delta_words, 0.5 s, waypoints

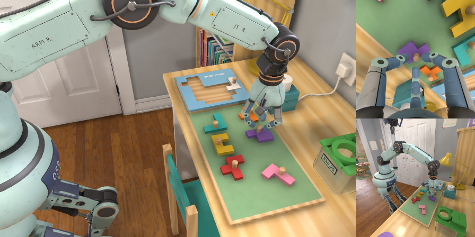R 219 574 600, 0 100 0, -58 0 82, 29, tips 0 -22 146, 20 11 146, -19 11 146. Base. Camera 641, -3 68 74, 100 4 0

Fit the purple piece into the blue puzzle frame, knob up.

R down 20 away 2 tipaway 0 close 13t500507501i494497500m506496500 B500500500
